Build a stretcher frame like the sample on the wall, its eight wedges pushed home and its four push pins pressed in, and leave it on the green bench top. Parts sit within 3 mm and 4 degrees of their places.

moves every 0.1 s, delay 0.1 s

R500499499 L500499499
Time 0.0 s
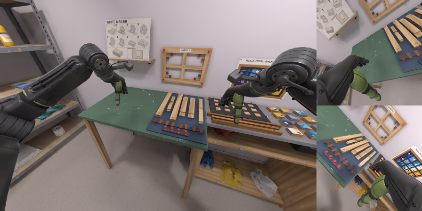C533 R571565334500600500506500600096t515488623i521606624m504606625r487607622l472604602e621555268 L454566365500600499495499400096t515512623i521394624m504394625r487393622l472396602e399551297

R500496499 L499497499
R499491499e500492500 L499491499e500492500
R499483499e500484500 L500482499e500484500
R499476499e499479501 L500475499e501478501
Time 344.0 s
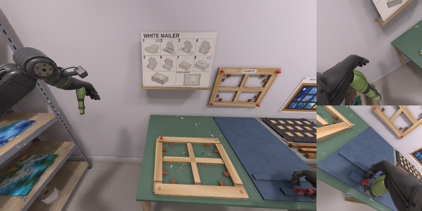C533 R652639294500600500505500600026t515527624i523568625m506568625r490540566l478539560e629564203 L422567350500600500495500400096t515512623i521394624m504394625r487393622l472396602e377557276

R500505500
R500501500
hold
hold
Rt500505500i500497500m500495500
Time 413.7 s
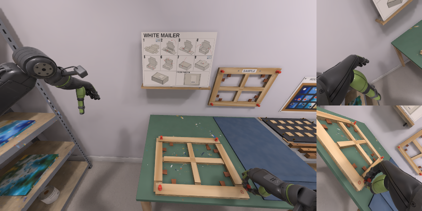C533 R593634295503599512470490595001t516538624i524553625m506555625r490543556l478542551e629562202 L422567350500600500495500400096t515512623i521394624m504394625r487393622l472396602e377556275

hold
hold
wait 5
R500500500
R501500500
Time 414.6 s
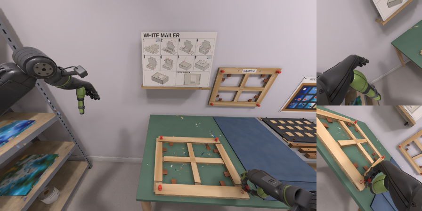C533 R593636294503599512470490595001t516538624i524553625m506555625r490543556l478542551e629562202 L422567350500600500495500400096t515512623i521394624m504394625r487393622l472396602e377556275

hold
hold
hold
R499500498501501501500
R498501498
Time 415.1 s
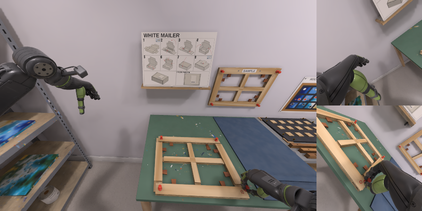C533 R593636295503599512470490595001t516538624i524553625m506555625r490543556l478542551e629562203 L422567350500600500495500400096t515512623i521394624m504394625r487393622l472396602e377556275

R497501498502500502500
R496501498502500503500
R497501497501500502500
R498502498501500502500
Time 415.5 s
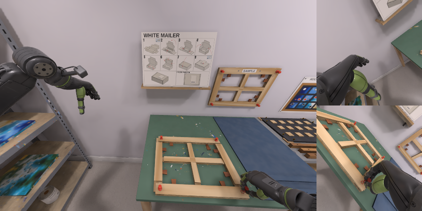C533 R592637294501599514471487595001t516538624i524553625m506555625r490543556l478542551e628562201 L422567350500600500495500400096t515512623i521394624m504394625r487393622l472396602e377556275

R498503499
R499504500
R500504500e500504500
R500505499e500504499
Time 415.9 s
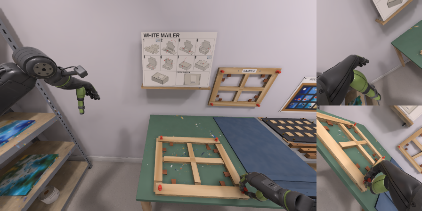C533 R591638294499599515471485595001t516538624i524553625m506555625r490543556l478542551e628563201 L422567350500600500495500400096t515512623i521394624m504394625r487393622l472396602e377556275

R500506499e500505499
R500508499t500509497e501503502
R501510498t500510497i499497499m500493497
R501512498t500512496
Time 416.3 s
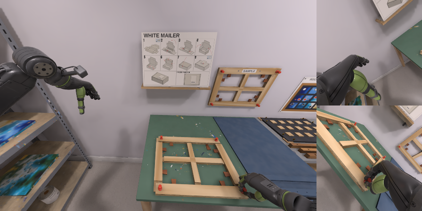C533 R591640294499599516471484595001t516538623i524553625m506554625r490543556l478542551e629564201 L422567350500600500495500400096t515512623i521394624m504394625r487393622l472396602e377556275

R501514498499500500500m500492497
R502515497t500512496i498495498m500494498
R502515496
R502514497
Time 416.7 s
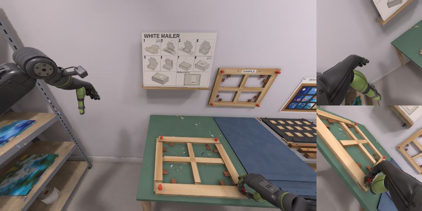C533 R592641295499598518471483594000t516538623i523553625m506554624r490543556l478542551e629565203 L422567350500600500495500400096t515512623i521394624m504394625r487393622l472396602e377556276

R502510497e502497504
R502506498e502495504
R501502499e502495502
R501498499
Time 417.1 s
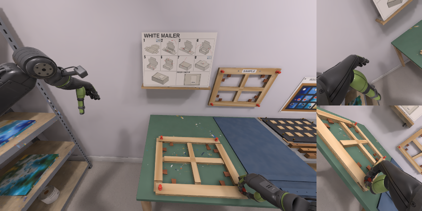C533 R592641294499599517471484594001t516539623i523553625m506555624r490543556l478542551e629564202 L422567350500600500495500400096t515512623i521394624m504394625r487393622l472396602e377556275

R501498499
Ri499493497m499492497
Rt500507498i499496499m500494498
hold
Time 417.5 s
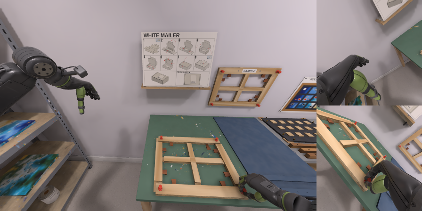C533 R591640293499599515471485595000t516539623i523553625m506555625r490543556l478542551e629563202 L422567350500600500495500400096t515512623i521394624m504394625r487393622l472396602e377556275

Rt500506498i499497499m500496498
Rt500502499i500499499m499499499
Rt500499500i500501500m499501500
R499498500t500497500i500503500m500503500
Rt500495500i500505500m500505500
Rt499489500i501513499m500512499r500498503l501498502
Rt499491501i500512500m500511500r500499503l500499503
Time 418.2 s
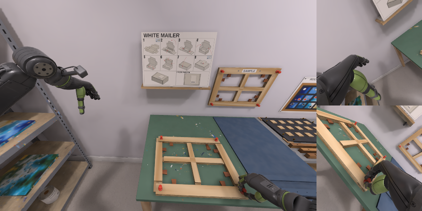C533 R591640293499599515471485595007t516535624i523556625m506558625r490543556l478542551e629563202 L422567350500600500495500400096t515512623i521394624m504394625r487393622l472396602e377556275

Ri500508500m501507500r500498506l501498506
Rm501501501l500499504
hold
Rr500500502l500500502
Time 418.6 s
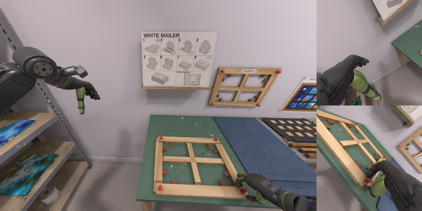C533 R591640294499599515471485595027t515526625i524568625m506568625r490541562l479540556e629563202 L422567350500600500495500400096t515512623i521394624m504394625r487393622l472396602e377556275

Rr500500502
hold
Rr500500502l500500502
R500497499
R500492499
R500487500
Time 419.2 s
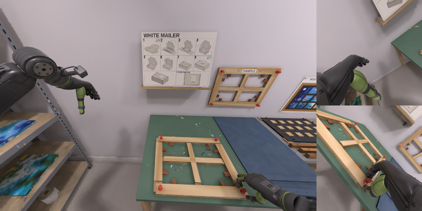C533 R591640293499599515471485595026t515526625i524568625m507567626r490541565l478539559e629562202 L422567350500600500495500400096t515512623i521394624m504394625r487393622l472396602e377556275

R500486500r500499501
R499487499
R499492499
R500497500
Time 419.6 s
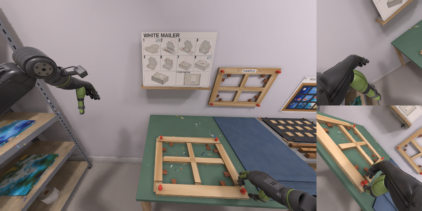C533 R591634293499599515471485595026t515526625i524568625m507567626r490540566l478540560e628560200 L422567350500600500495500400096t515512623i521394624m504394625r487393622l472396602e377556275

hold
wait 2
R500498499
R500496500
hold
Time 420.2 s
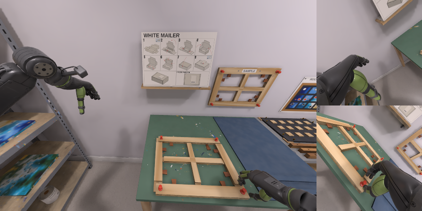C533 R591634293499599515471485595026t515526625i524568625m507567626r490540566l478540560e628560200 L422567350500600500495500400096t515512623i521394624m504394625r487393622l472396602e377556275

hold
R500499499
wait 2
Rt500496501i500505502m499497497
Rt500485502i498518503m498484486
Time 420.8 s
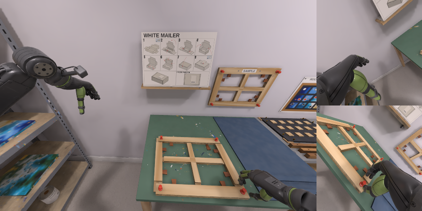C533 R591633293499599515471485595026t515526625i524568625m507567626r490540566l478540560e628559200 L422567350500600500495500400096t515512623i521394624m504394625r487393622l472396602e377556275

Rt500472501i497530501m499477468
Rt500468498i493531497m501481457
Rt500476496m501492465
Ri495509497m501499484
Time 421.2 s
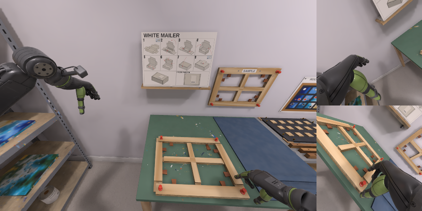C533 R591633293499599515471485595055t515500626i520597627m505544594r490540566l478540560e628559200 L422567350500600500495500400096t515512623i521394624m504394625r487393622l472396602e377556275

Rm500500495
Rm500501497
hold
R499499501500501500500t500510502i499495502
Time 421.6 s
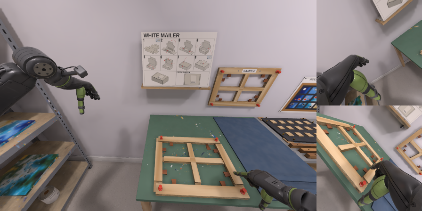C533 R591633293499599515471485595071t515488623i515606624m506543576r490540566l478540560e628559200 L422567350500600500495500400096t515512623i521394624m504394625r487393622l472396602e377556275

R498500505500505500500t500516500i499488501
R497500509499509500500t500516498i500489501
R497500513499512500500t500511494i500487496
R496499515499514500500t500511487i500488488
